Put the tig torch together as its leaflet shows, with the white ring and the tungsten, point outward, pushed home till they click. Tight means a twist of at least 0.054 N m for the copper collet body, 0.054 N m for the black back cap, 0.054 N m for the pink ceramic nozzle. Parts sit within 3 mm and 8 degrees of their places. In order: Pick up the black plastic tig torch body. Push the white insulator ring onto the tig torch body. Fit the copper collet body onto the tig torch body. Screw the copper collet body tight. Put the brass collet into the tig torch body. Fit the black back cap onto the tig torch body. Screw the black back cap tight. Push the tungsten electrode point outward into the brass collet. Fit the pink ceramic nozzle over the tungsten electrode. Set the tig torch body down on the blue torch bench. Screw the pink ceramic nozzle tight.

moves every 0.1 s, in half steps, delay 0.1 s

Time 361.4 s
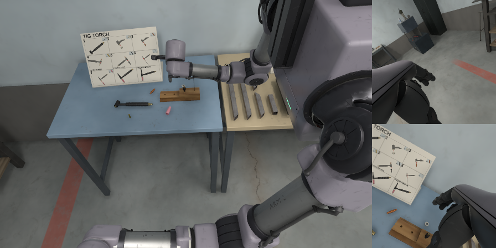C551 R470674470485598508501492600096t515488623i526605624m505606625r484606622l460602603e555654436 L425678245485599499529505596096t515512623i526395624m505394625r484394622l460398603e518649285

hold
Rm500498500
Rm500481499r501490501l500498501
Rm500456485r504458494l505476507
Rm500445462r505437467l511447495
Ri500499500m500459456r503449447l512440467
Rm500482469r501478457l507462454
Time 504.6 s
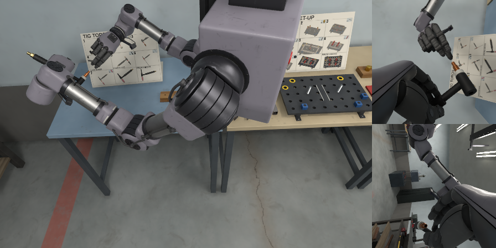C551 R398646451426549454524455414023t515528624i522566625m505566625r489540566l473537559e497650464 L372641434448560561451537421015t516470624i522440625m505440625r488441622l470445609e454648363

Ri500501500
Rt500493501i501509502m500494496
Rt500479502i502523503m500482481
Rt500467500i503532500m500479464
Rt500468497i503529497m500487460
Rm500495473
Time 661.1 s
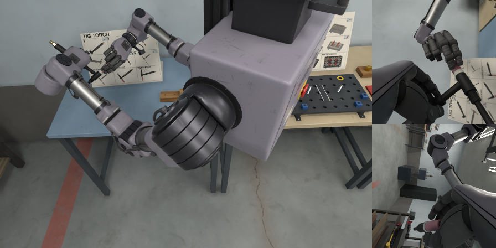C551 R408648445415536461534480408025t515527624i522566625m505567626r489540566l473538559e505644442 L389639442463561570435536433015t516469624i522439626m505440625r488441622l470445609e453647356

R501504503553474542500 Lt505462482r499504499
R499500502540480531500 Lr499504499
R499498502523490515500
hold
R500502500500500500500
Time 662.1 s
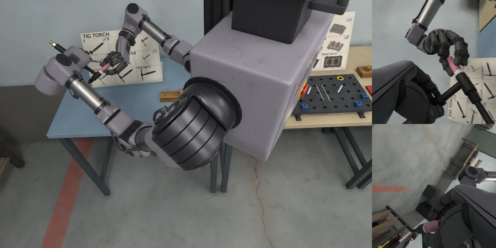C551 R408648445414526456550527418024t515527624i522566625m505566625r489540566l473538559e501641440 L389639441463561570435536433015t516469624i522439626m505440625r488441622l470445609e453647356

R501500498494502494500t500504500i500497500m500496500 Lr499504499
R500498500489504491500t500504500i500497500m500496500 Lr499504498
R500498500481508485500i500497500m500495500 Lr499505498
R500498500470512476500t500499500i500497500m500501500 Lr499504499
R500500500459518468500t500501499i500501500m500499499 Lr499503499
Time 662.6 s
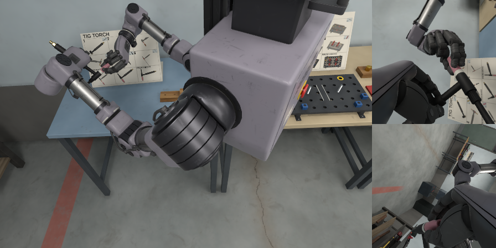C551 R408647445415530457548511413014t515532625i522562625m505560626r489540566l473538559e501640441 L389639441463561570435536433015t516469624i522439626m505440625r488441622l470445609e453647356

R500498500450522460500t501511497i500498499m500496498r500500498l500500499 Lr499504499
R498498499439526450500t502518495i499493498m500491497r500500497l500500497
R498496499436528448500t503521493i499490497m500489496
R500496500436528448500t503520493m500488495r500500497 Lr499504499
R500498500438526449500t503521492i499490496m500487494r500500497l500500498 Lr499504499
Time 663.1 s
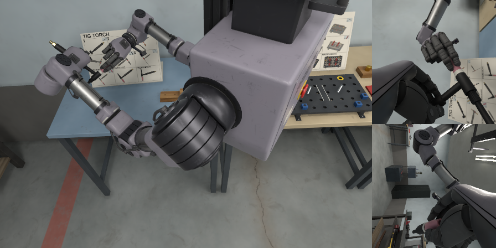C551 R408647445421543457518448416011t515534624i522561625m505560625r489540564l473538556e505643443 L389639442463561570435536433015t516469624i522440626m505440625r488441622l470445609e453647356

R499498502445524456500m500488494l500500498 Lr499504499
R497498501455520466500i499491497r500500497l500500498 Lr499504499
R500500500469514475500l500501498 Lr499504499
R500500500483508486500t502518494i499493498m500490496r500501497l500501498
Rt502514495i500494498m500491496r500501497l500501498 Lr499504498
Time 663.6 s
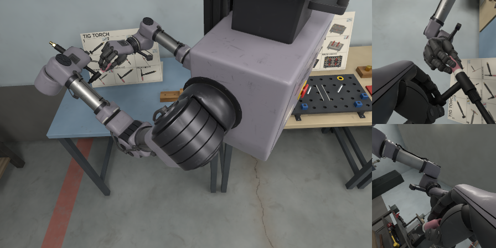C551 R409647445429549450482418446011t515534624i522560625m505560625r489540559l473538553e512650441 L389639441463561570435537433015t516469624i522439626m505440625r488441622l470445609e453647356

Rl500501498 Lr499504498
Rr500501498
Rl500501499 Lr499503499
R497500501496502495500
R497500501488504490500
R500500500481508485500
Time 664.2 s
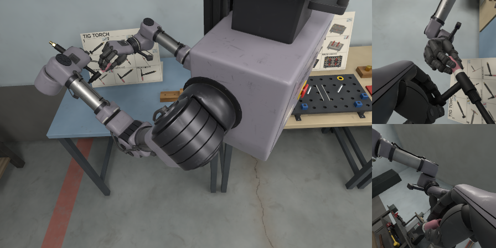C551 R408647445429549449479417449011t515534624i522560625m505559625r488542556l472540551e512650440 L389639441463561570435536433015t516469624i522440626m505440625r488441622l470445609e453647356

R500500500479510481500
R500500500477510480500t502516495r500501500
R497498501475512479500t502515495
R497500501474512478500t502516495
R499500502474512478500t501515495
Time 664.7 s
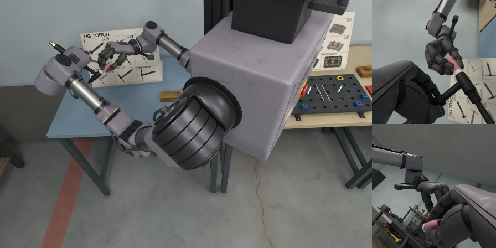C551 R408647445433550445459414471011t515533624i522560624m505559625r488543556l472540551e515654438 L389639441463561570435536433015t516469624i522440626m505440625r488441622l470445609e453647356

R499500502474512478500
R498500499474512478500
R498500499474510478500
R499498502473510480500t502516495
R499500502474512478500t502515495
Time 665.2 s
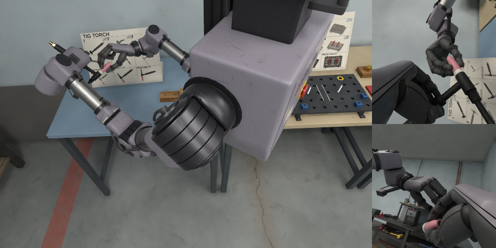C551 R408647445438549439440420498011t514533624i522560624m505560625r488543556l472540551e518657433 L389639441463561570435536433015t516469624i522439626m505440625r488441622l470445609e453647356

R498500499474512478500i500495499
R498500499474512478500t503515495
R499500502474512478500
R499500502474512478500t504517495m500490496
R497502501474510478500t504515495m500491496 Lt503462482r499503499
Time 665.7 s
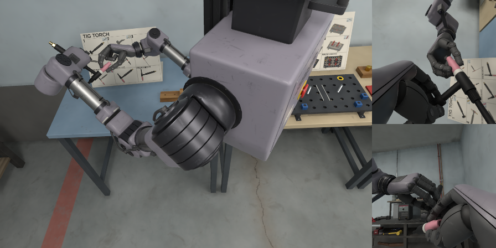C551 R408647445440545434426437525011t513533624i522560625m505560625r488543556l472540551e519660427 L389639442463561570435536433015t516469624i522439626m505440625r488441622l470445609e453647356

R497502501474510478500t504518494i500494498m500490495 Lr499504499
R499500502474512478500t505520493m500489495 Lr499504499
R499500502474512478500t505522492i499492497m500488494
R499502502474510478500t506522492
R498500499475510476500
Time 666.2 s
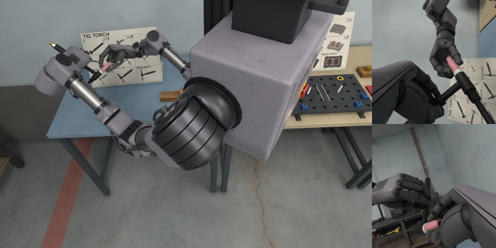C551 R408647445441539429419462546011t512533624i522559624m505560625r488543556l472540551e518661421 L389639442463561569435536433015t516469624i522439626m505440625r488441622l470445609e453647356

R500500500503500502500t507522492i499493498m500487494
Lr499504498
Lr499504498
Lr499504499
Lr499503499
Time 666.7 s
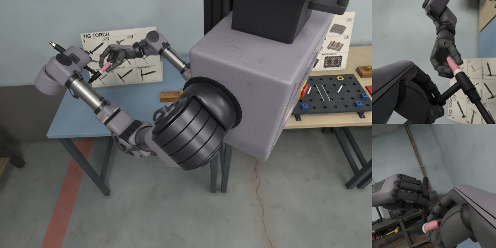C551 R408647445441539429420464547011t512533624i522559625m505560625r488543556l472540551e518661420 L389639442463561569435536433015t516469624i522439626m505440625r488441622l470445609e453647356

Rt507519493i500494497m500489495 Lr499504499
R499500502501498498500t503508498i500497499m500495498
Rt499500500i500501500m500501500
R498502499503498499500t500499500
R498502499503498502500i500501500m500501500
R500500500503498502500t501500500i500501500m500501500
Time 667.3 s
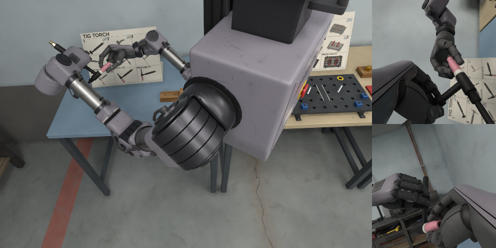C551 R408647445442540429419463546014t511531624i522560625m505561625r488543556l472540551e518660421 L389639442463561570435536433015t515469624i522439626m505440625r488441622l470445609e453647356

R500498500503498502500t501499500i500502500m500503500 Lr499505498
R502498501t501494500i501507500m500506500r500499502l500499502 Lr499505498
R504498505t502491499i501509500m500508500r500499505l500499504 Lr499504498
R511496509t502494500i501506501r500499505l501498505 Lr499504499
R517492514r500499505l500498505 Lr499504499
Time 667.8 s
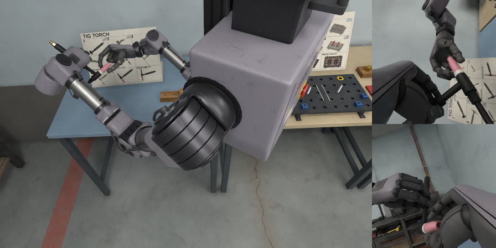C551 R409647446442540429419461544026t513526624i522567625m505567625r488542558l473539553e518660422 L389639441463561570435536433015t515469624i522440626m505440625r488441622l470445609e453647356

R525490521r500499505l500499504 Lr499504499
R533486526t501501500r500499504l500500503 Lt505462482r499505498
R536484529r500499503 Lr499505498
R535484530 Lr499504498
R532486528 Lr499504499
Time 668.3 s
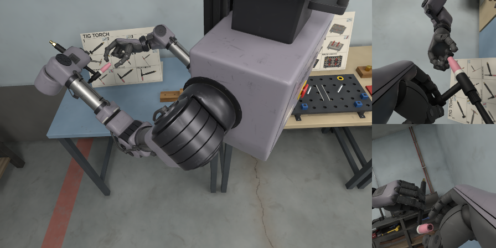C551 R416644452442541429419461544031t515524624i522569626m505570625r489540565l473538559e524662428 L389639441463561570435536433015t515469624i522440626m505440625r488441622l470445609e453647356

R528488523 Lr499503499
R517492514 Lr499503499
R506496506 Lr499504499
Lr499504499
R500500500 Lr499504499
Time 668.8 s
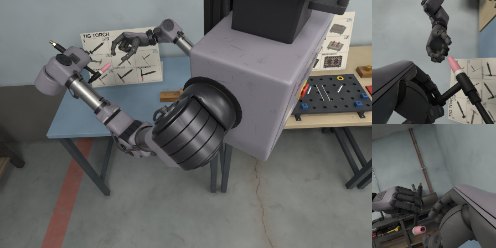C551 R422641457442540429419461544031t515524624i522569626m505570625r489540566l473538559e530662435 L389639441463561570435536433015t515469624i522440626m505440625r488441622l470445609e453647356

Lr499504499
Lr499504499
R503500502502500501500 L498504492500502500500r499504499
R510498507505500503500 L497514472498506499500r499505498
R515498510508500506500 L499524447498512499500r499505498
R518498509510500507500 L502530427497518501500r499504498
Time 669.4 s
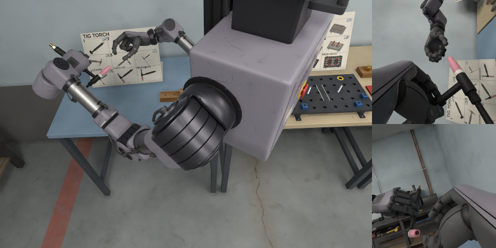C551 R424641458441541430420458543031t515524624i522569626m505570625r489540566l473538559e531662435 L389641437465562570433536435015t515469624i522440626m505440625r488441622l470445609e452648353

R521496509511500505500 L503534411496524499500r499504499
R523496513513500506500 L510536394496528499500r499503499
R527494513513498509500 L516536381496532499500r499503499
R531494511515498510500 L521536382494530498500r499504499
R532492514519498510500 L520540379491528496500r499504499
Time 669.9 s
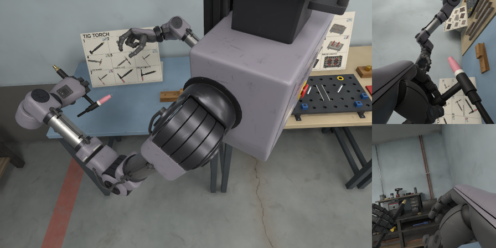C551 R430640461439546435423448537031t515524624i522569626m505570625r489540566l473538559e539662440 L393651410482565574419533452015t515469624i522440626m505440625r488441622l470445609e444653329

R536492511519498510500 L522546383490522493500r499504499
R539492509519498510500 L521552385487518491500r499504499
R544496505520498513500 L521554385485516490500r499504499
R546502506517498514500 L519554383483514489500r499504498
R546514506510500514500 L521554385482510488500r499505498
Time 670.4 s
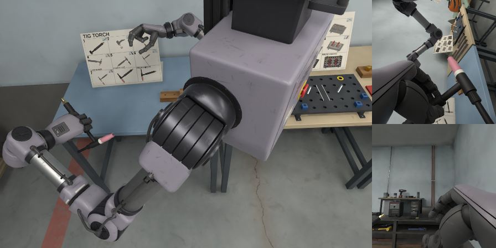C551 R441638464434550444429434524031t515524624i522569626m505570625r489540566l473538559e553661447 L399664377499573568413534463015t515469624i522440626m505440625r488441622l470445609e443653300

R542524506502504511500 L522554387480506487500r499504499
R533536508493508507500 L522552387478504486500r499503499
R527544510487510506500 L520548386477502485500r499504499
R523548513484512502500 L522546383476502486500
R520548513486514500500 L523544381476500486500
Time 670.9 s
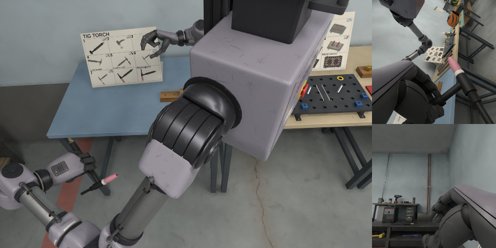C551 R451647466427543447436430531031t515524624i522569626m505570625r489540566l473538559e571658450 L405679346512584552416537459015t515469624i522440626m505440625r488441622l470445609e446646276

R518546512491514499500 L525540382476500486500
R518548509496514499500 L525538382476500489500
R518548509501512498500 L526536385477498492500
R517546507506512499500 L528534384476498493500
R514542504510512499500 L530534386477500495500
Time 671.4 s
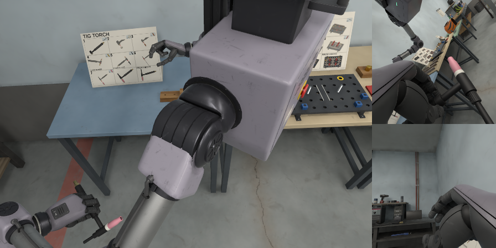C551 R456660470421542455440432542031t515524624i522569626m505570625r489540566l473538559e580658446 L412691312520592533421535450015t515469624i522440626m505440625r488441622l470445609e451634257

R514542504514510497500 L532536382479502498500
R512538503517508497500 L532538387481504504500
R512536500518508498500 L533542385480508508500
R509534497518506498500 L533544385481512514500
R508530498517504497500 L532544387483516518500
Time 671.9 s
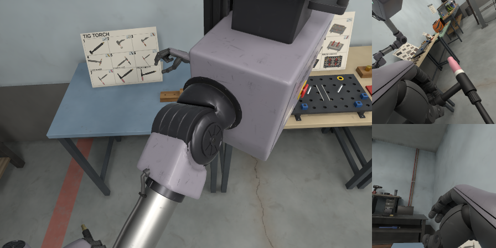C551 R459671471419549468442427537031t515524624i522569626m505570625r489540566l473538559e584659442 L421702280517597514418522448015t515469624i522440626m505440625r488441622l470445609e455620245

R507524500517504497500 L531544388487522520500
R507522500516504498500 L531542391488528521500
R507522500514504497500 L533536392490532519500
R506520499511502498500 L528526403492534516500
R504514498508502498500 L521518418492532512500
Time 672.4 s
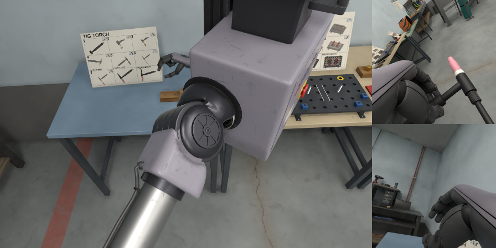C551 R461678471419555479441424528031t515524624i522569626m505570625r489540566l473538559e585660439 L429714248500600502405501469015t515469624i522439626m505440625r488441622l470445609e456606239

R503512499508502498500 L517512437494528508500
R504512501508502498500 L514508449496524507500
R504510501506502499500 L509504465497518505500
L505500482
hold
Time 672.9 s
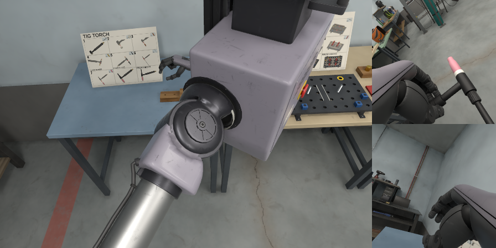C551 R462681471419557484441423524031t515524624i522569626m505570625r489540566l473538559e586660437 L433717234493600499401493491015t515469624i522439626m505440625r488441622l470445609e454599238

hold
L500500500498500499500
hold
hold
B500500498
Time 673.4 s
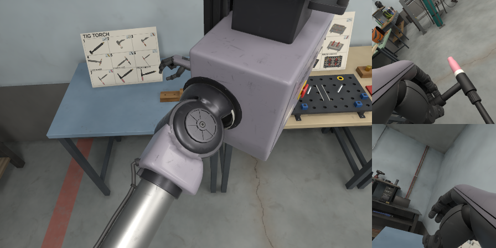C551 R462681471419557484441423524031t515524624i522569626m505570625r489540566l473538559e586660437 L433717233493600498401493491015t515469624i522439626m505440625r488441622l470445609e454599238

B501499491
B502498480
B503498468
R500500500 B505497457
B506496447
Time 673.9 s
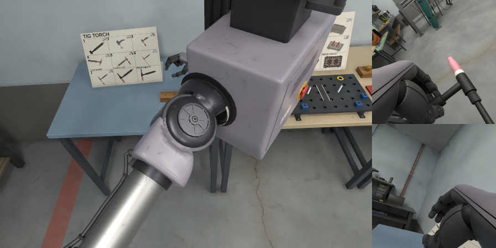C551 R471681477418557490443423528031t515524624i522569626m505570625r489540566l473538559e591660435 L424717243493600499400493499015t515469624i522439626m505440625r488441622l470445609e447599244

B506495439
B506494432
B507494427
B508494426
B508494424
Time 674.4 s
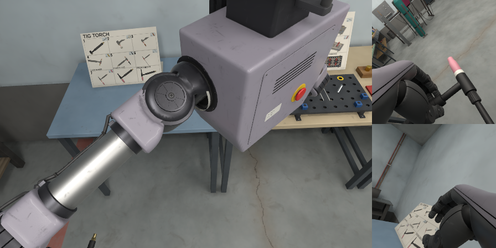C551 R503681494419557511452423542031t515524624i522569626m505570625r489540566l473538559e607660424 L399717278493600501403493524015t515469624i522439626m505440625r488441622l470445609e423599272

B507494426
B507494429
B506495434
B506495439
B505496448
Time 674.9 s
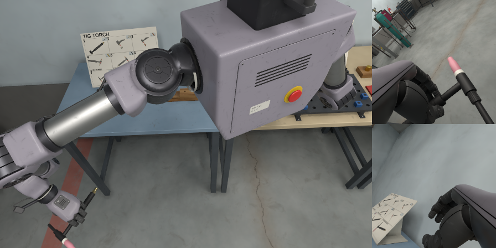C551 R541681502425557532465423553031t515524624i522569626m505570625r489540566l473538559e623660406 L382717323494600502413493549015t515469624i522439626m505440625r488441622l470445609e403599311

B505497457
B503498469
B502498480
B501499492
B501500493
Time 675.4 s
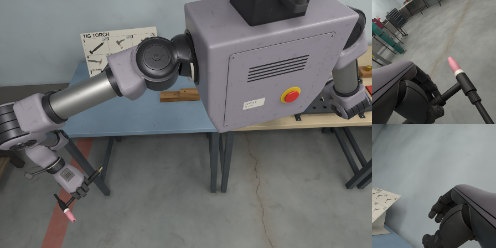C551 R559681502429557542472423557031t515524624i522569626m505570625r489540566l473538559e629660395 L379717345494600503420493560015t515469624i522439626m505440625r488441622l470445609e398599333

B502500484
B503500472
B505501460
B507501450
B508500442
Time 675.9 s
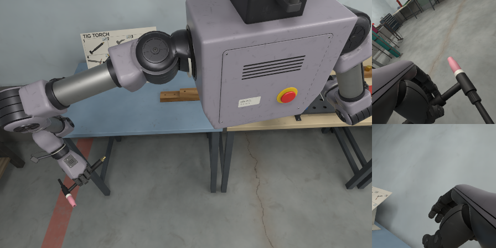C551 R572681501434557549478423560031t515524624i522569626m505570625r489540566l473538559e630660388 L377717362494600504426493567015t515469624i522439626m505440625r488441622l470445609e395599346

B508500434
B509500428
B509501425
B509501424
B510500423
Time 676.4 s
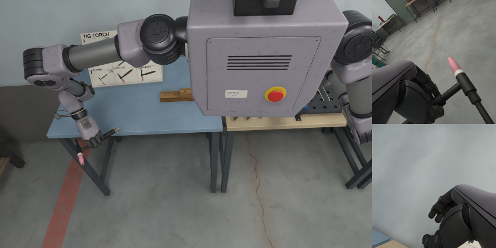C551 R605681491449557564494423564031t515524624i522569626m505570625r489540566l473538559e632660368 L380717408495600505447493584015t515469624i522439626m505440625r488441622l470445609e393599386

B509500428
B509500430
Lr499504498 B508501438
Lr499504498 B507501444
Lr499504499 B506500453
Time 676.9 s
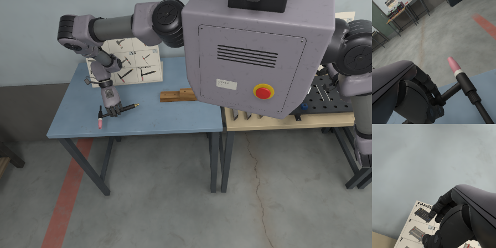C551 R634681473468557576511423563031t515524624i522569626m505570625r489540566l473538559e627660346 L395717452497600506471493595015t515469624i522439626m505440625r488441622l470445609e403599429

Lr499503499 B504500464
B503500475
Lr499504499 B502500487
Lr499504499
Lr499504499
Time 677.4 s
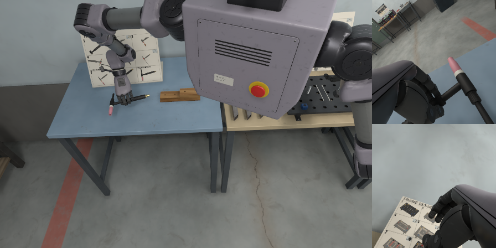C551 R644681464476557579517423561031t515524624i522569626m505570625r489540566l473538559e623660337 L404717468498600506481493598015t515469624i522439626m505440625r488441622l470445609e411599447

hold
hold
hold
L499506502
L499516502
L500528500
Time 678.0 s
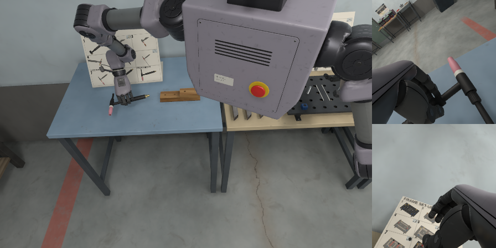C551 R644681464476557579517423561031t515524624i522569626m505570625r489540566l473538559e623660337 L404718468498600506481493598015t515469624i522439626m505440625r488441622l470445609e411601445

L502532501
L502534501
L501534503
L501528503
L502520501
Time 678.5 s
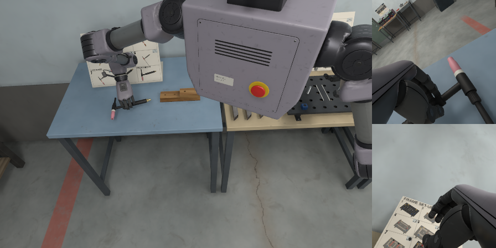C551 R644681464476557578517423561031t515524624i522569626m505570625r489540566l473538559e623660337 L404726468498600506481494598015t515469624i522439626m505440625r488441622l470445609e413620434

L500516500
L500512500
hold
L500500500
hold
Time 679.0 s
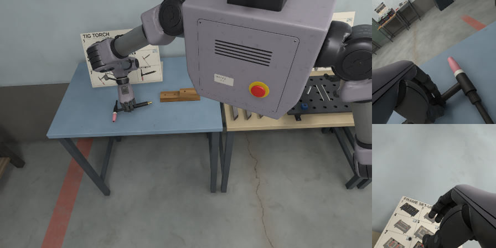C551 R644681464476557578517423561031t515524624i522569626m505570625r489540566l473538559e623660337 L405731468498600506481493598015t515469624i522439626m505440625r488441622l470445609e416626432

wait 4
L497498501
hold
hold
hold
L500500500
L500504500
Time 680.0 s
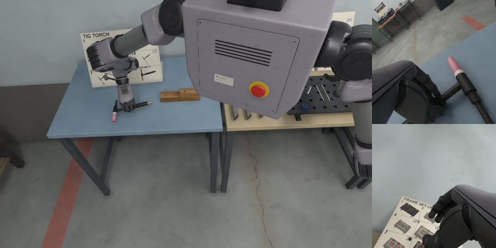C551 R644681464476557578517423561031t515524624i522569626m505570625r489540566l473538559e623660337 L404731468498600506481493598015t515469624i522439626m505440625r488441622l470445609e416626433

L500506500
L500504500
L499504502
L500504500
L500504500
